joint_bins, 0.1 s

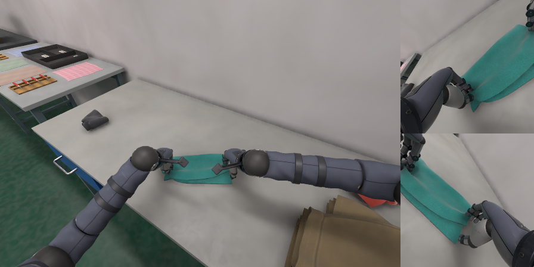R joints 70 43 -94 112 30 -63 73, 537 -112 837, 8 1 -100, 98 21 8, 49, tips 13 19 125, 21 86 126, 4 78 125, -12 79 122, -28 84 110. L joints 27 22 -35 107 14 -82 34, 552 124 823, 3 -1 -100, -99 10 -3, 1, tips 15 -35 125, 22 -52 126, 4 -51 125, -13 -47 122, -28 -49 110. Torso joints 669. Base. Head 0 42. Camera 134 0 1388, 74 0 -67, 0 -100 0

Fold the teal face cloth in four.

128 127 129 127 127 127 130 116 128 128 128 128 126 128 128 128 128 128 128 128 128 126 128 128 128 128 128 128 128 128 0 128 128 128 128 128 128 128 128 128 128 128 128 128 128 128 128 128 128 128 128 128
